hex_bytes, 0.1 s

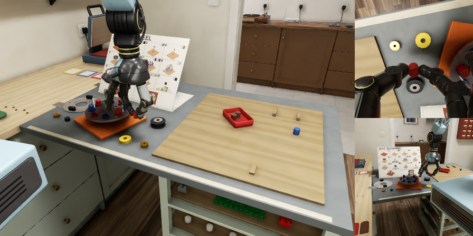R -141 366 728, 0 100 1, -78 -1 63, 14, tips 0 -20 175, 30 95 176, 0 17 178, -30 95 176. Camera 474, -1 48 88, 100 2 0

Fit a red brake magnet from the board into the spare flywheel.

8149527E381380F67CFFE800800800800800800800800800800800800
